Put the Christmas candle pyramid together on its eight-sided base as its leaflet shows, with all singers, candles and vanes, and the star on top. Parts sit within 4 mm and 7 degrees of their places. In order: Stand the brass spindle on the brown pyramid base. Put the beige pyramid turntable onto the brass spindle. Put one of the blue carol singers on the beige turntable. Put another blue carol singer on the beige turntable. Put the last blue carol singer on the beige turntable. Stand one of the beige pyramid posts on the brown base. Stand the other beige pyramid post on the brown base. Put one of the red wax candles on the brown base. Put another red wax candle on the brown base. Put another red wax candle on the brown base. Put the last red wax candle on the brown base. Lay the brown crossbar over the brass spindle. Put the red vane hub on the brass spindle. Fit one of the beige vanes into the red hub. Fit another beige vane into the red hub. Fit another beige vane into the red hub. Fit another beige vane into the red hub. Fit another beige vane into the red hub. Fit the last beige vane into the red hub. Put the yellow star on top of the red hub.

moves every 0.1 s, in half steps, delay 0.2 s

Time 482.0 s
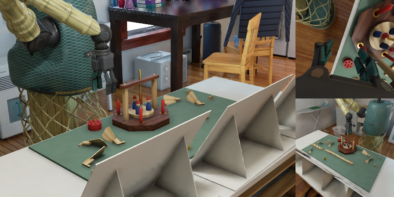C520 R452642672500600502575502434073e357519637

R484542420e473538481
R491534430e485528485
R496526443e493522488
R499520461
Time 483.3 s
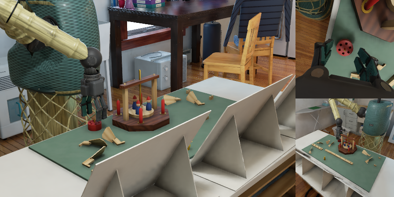C520 R445658644499600501576501435073e346533629

R498532501
R501532502497500499500
R501528502e512512493
R501520502500500500500
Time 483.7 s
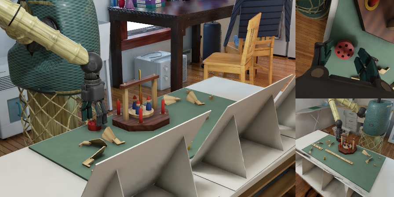C520 R445664644499600501576501436073e349534628

R500512500
R500506500
R501502502
hold
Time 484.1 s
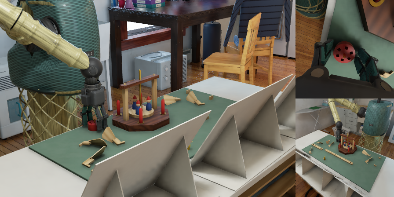C520 R445668644499600501576501436073e351536627

R501498502500500500473
hold
hold
R500500500
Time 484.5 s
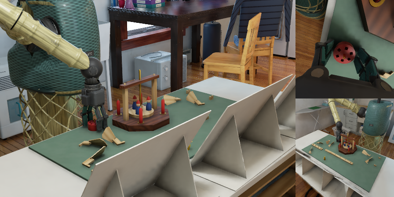C520 R445668644499600501576501436063e352536627

hold
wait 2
R501478502
R502450506
R508420514500502500500e472470520
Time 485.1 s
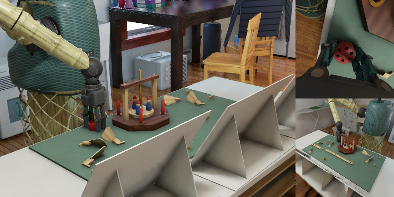C520 R445668644499600501576501436054e352536627

R514404524e478464524
R525400535500502500500e493454529
R535400542500504500500e510452530
R546404548e525450529
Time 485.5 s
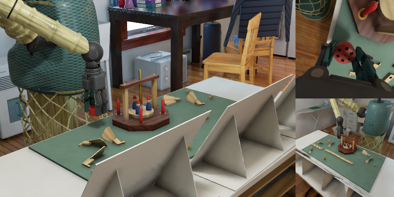C520 R447651647500600501576500435054e346530631

R554410547501504502500e537450528
R564414545e549450530
R571418542502504499500e555454529
R579424539e563458528
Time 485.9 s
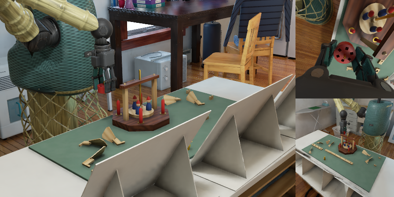C520 R457630657499600500574501433054e351519637

R586430529500502500500e569464526
R588442520500502500500
R587454512502502499500
R575472504502502499500
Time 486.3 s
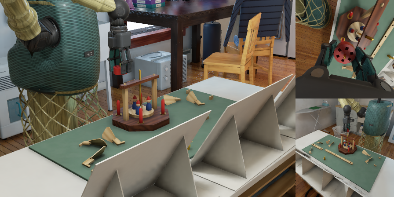C520 R472616664499600501573501431054e364510644

R561486496
R543502495
R524510496
R510508498
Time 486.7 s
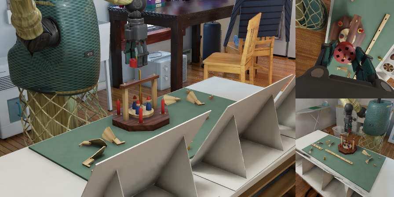C520 R490609664499600502572502430054e378506647

hold
hold
hold
R500500500
hold
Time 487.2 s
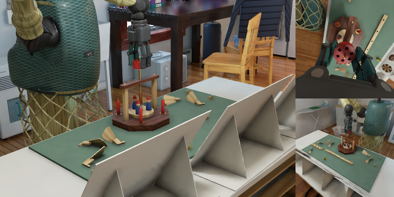C520 R492610664499600501572501431054e382507647

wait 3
R500502500
R500504500
R498506501499500498500
R499508503e497508493
R501506502e499508492
R500506500e500504496
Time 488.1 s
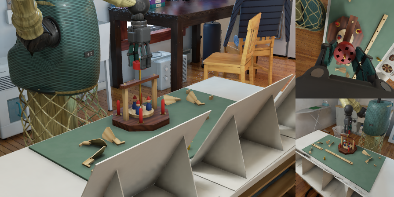C520 R492611664500600501572501430054e382507647

R501506502e502500499
R501508502
R500510500
R500512500
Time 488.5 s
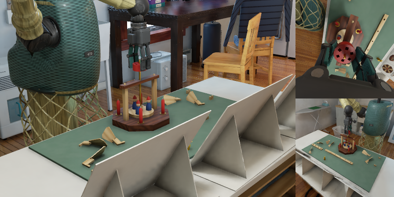C520 R492613664500600501572501430054e382508646

R500510500
R501510502
R501510502
R500510500
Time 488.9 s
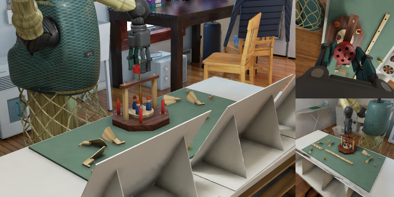C520 R492615664500600501572501430054e383509646

R500508500
R500508500
hold
R501500502
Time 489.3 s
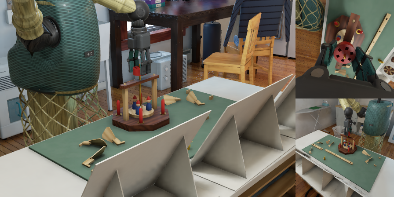C520 R492618664500600501572501430054e384509646

hold
R500500500
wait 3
R501500502500500500511
hold
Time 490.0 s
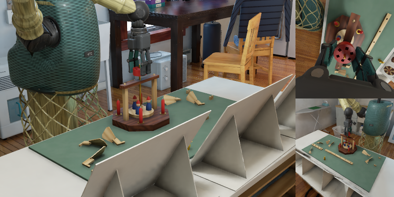C520 R492618664500600501572501430054e384509646

hold
hold
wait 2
R500480500
R497462497500496500500
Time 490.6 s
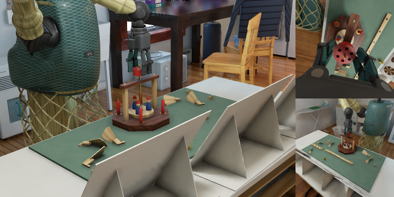C520 R492618664500600501572501430065e384509646

R486454476498484501500
R475460450498470501500
R465486426501458502500e445540460
R458518414501452502471e444558449
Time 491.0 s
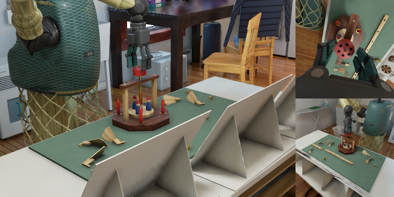C520 R491611662500600500575500434065e380508646

R457542412499448503500e452562451
R459552415497442503500e458562455
R463560420499440503500e464562459
R464566424499440503500e467564462
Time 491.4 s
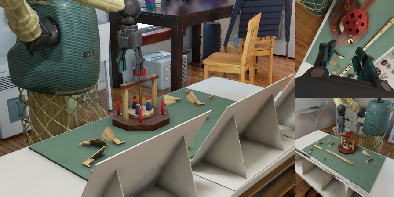C520 R482613644499600501593501464049e368519636

R466574428499440503500
R468580433499440503500
R471584441499444503500
R473586446499446503500e487556475
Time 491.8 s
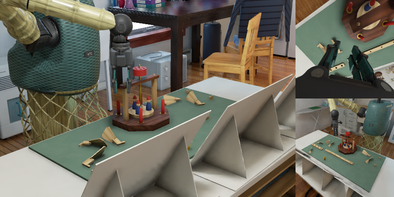C520 R474628627498600500600502508036e361533628

R480588456499452503500e495554476
R484586467499460503500e502546480
R492574480498472501500
R495560489500482500500
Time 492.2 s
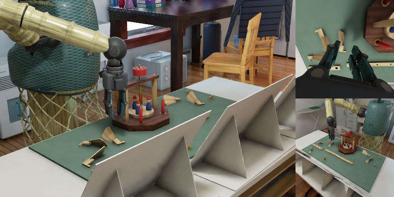C520 R468647615496600499589504546036e358545622

R496544495500490500500
R499530498
R501516502
hold
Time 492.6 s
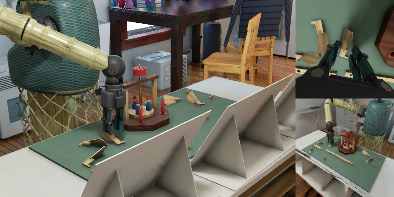C520 R466660612496600498580505560036e360551620

hold
hold
hold
R500506500
R498512501499500498500
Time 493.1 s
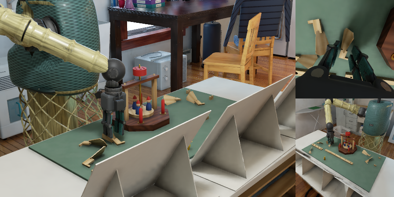C520 R466663612496600498580505560036e361551619

R498520501
R498524501e500514496
R501520502
R501514502
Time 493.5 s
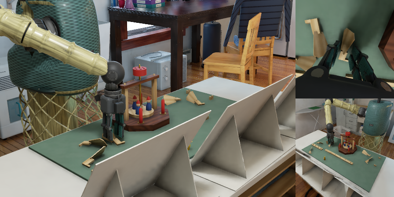C520 R466666612497600498580504560036e361552619

hold
hold
R501498502500500500477
hold
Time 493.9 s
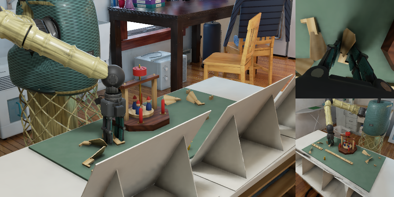C520 R466668612496600498580504560036e362554619

R500500500
hold
hold
hold
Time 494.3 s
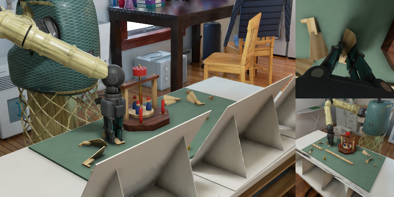C520 R466668612496600498580504560021e362554619

hold
R502480504504508500500
R504458505511516500500
R511438511520530501500
R518432517529542503500e489500500
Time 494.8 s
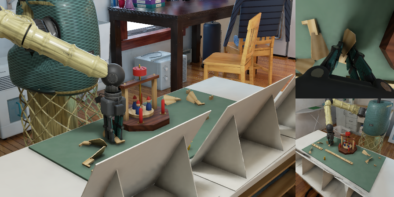C520 R466666612497600500583503556021e361553619

R525432520535548505500
R527438523538550508500
R529440527538550513490
R529444527537550517500
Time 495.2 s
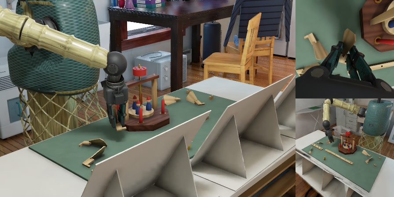C520 R470652616498597522596496528021e360552619

R530450526539548521500
R530452526540546523500
R531454528539544525500
R531452528537544528500e532508498
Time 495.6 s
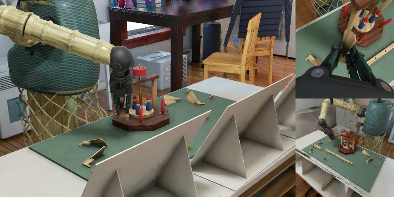C520 R476640621499587549600506492021e365551619

R532454530539540532500
R530458531540538533500
R532458530539536538500
R533458532540534540500
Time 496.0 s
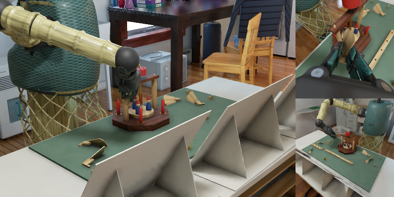C520 R483630627501570571589532467021e372552619

R533458534540530540500
R534460536539526542500
R534460536540524544500
R534460540541520546500
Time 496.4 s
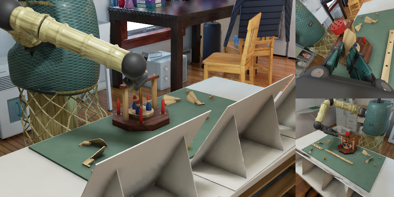C520 R489621633503548588566565463021e380552620

R535462544541516548500
R537464547540514549500
R537468552538510545500
R534474557535506542500
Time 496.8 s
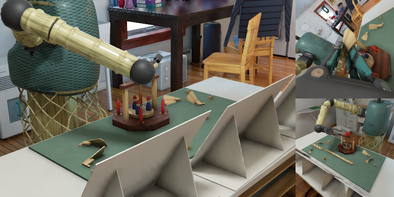C520 R497612641504521598534592479021e388553621

R529486555527504534500
R523496551521502526500
R512504540
R506508530504500505500
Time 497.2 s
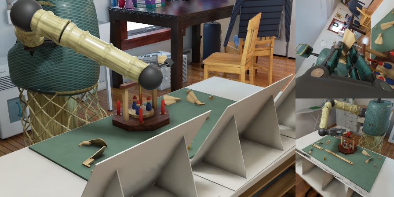C520 R504607652505500600507600500021e396554622

R502504516
hold
R501500502
hold
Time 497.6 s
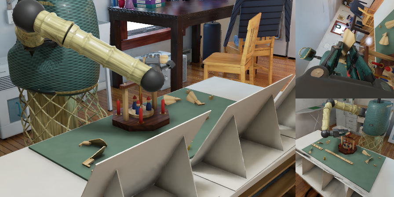C520 R505608658505496600503600504021e398555622

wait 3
R500502500
R499504498502500499500
R499506498
R499508498
R500508500
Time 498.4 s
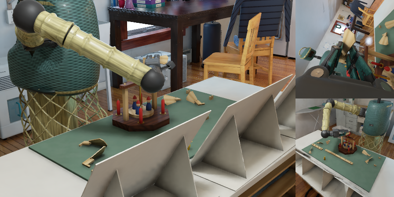C520 R505609657505496600503600504021e398555622

R501506502
R501506502
R500508500
R500510500
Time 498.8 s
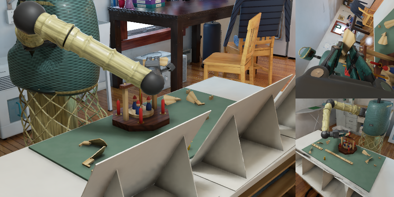C520 R505611657505496600503600504021e398556622

R501510502
R501510502
R501508502
R500508500
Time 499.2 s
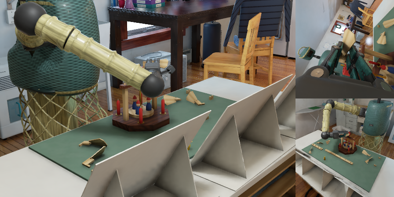C520 R505613657505496600503600504021e399557622

R500508500
R501506502
hold
hold
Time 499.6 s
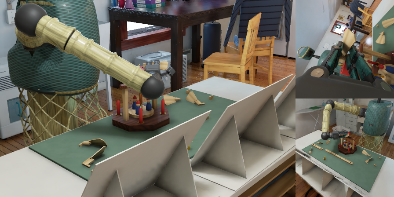C520 R505615657505496600503600504021e399558621

hold
R500500500499500498516
hold
hold
R501500502500500500500
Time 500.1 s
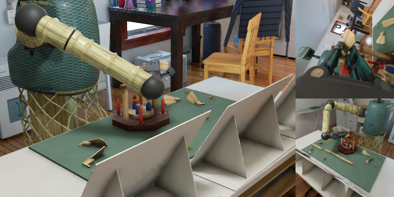C520 R505615657505496600504600504028e399559621

hold
hold
R499498498
R497498482499500503500
R495498461496500506500
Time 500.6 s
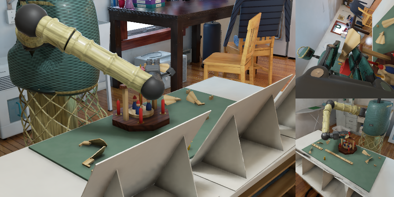C520 R505615657505495600504600504037e399559621

R482508440488502522500
R467520429477502540500
R457526427470506549500
R456530430468510552500
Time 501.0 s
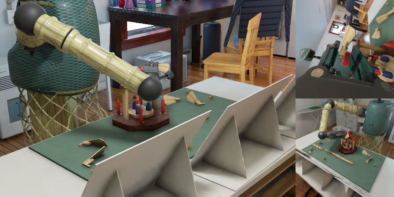C520 R502616647506502600492600498037e399557621

R457532433468512552500
R459534437468516552500
R460534441468520552500
R460532441468522552500
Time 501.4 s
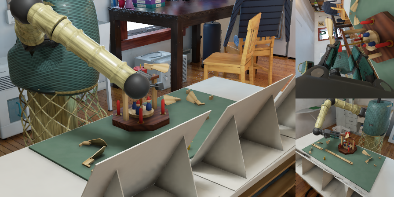C520 R493623632508527596454587480037e396548624

R462532444467526551500
R463532446468528548500
R462532444467532546500
R463532446468534543500
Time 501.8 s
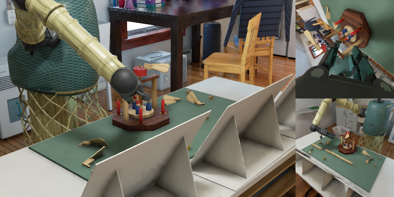C520 R484630619510551586422557475037e396537629

R463532446468538543500
R463532446469540541500
R462532444470542536500
R460534445469544535500
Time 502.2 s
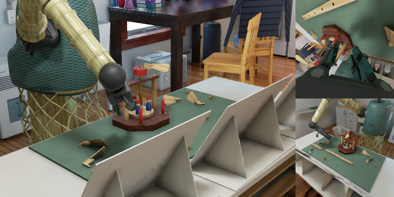C520 R476637607510571570404525489037e399527636

R460536445470548532500
R459536443468550528500
R455540438469550526500
R456540436470550521500
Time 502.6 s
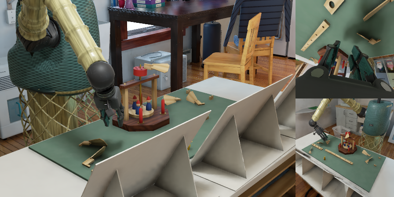C520 R467645595511586549402501521037e404520642

R456542436471550519500
R455542438474546515500
R461538447480534510500
R470534458487520505500
